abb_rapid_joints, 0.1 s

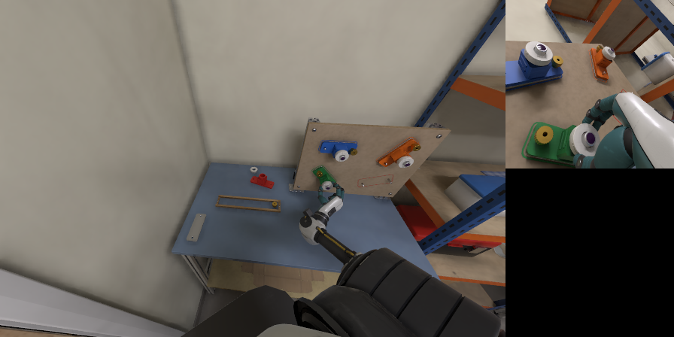R joints -19 37 95 104 78 -5, 333 -590 974, 81 -59 0, -51 -70 50, 38, tips 15 19 124, 24 72 125, 6 72 125, -10 43 56, -22 42 50. Torso joints 434. Base. Head -30 42. Camera 60 -45 1544, 64 -37 -67, -50 -87 0
MoveAbsJ [-18.7,36.8,94.7,103.8,78.2,-4.7], vmax, fine, tool0;
g_MoveTo 38.4;
Set_thumb [15.4,19.0,124.2];
Set_index [24.5,72.4,124.8];
Set_middle [6.1,72.5,124.8];
Set_ring [-10.1,43.3,55.8];
Set_little [-21.9,41.7,50.5];
Set_torso [434.2];
Set_base [0.0,0.0,0.0];
Set_head [-29.9,41.9];

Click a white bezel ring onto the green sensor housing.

MoveAbsJ [-16.8,36.9,92.6,103.8,76.8,-4.4], vmax, fine, tool0;
g_MoveTo 23.7;
Set_thumb [19.4,56.7,111.2];
Set_index [21.8,53.3,119.3];
Set_middle [5.3,55.1,119.2];
Set_ring [-10.2,43.6,55.6];
Set_little [-21.1,40.9,51.2];
Set_base [0.1,-0.1,0.0];
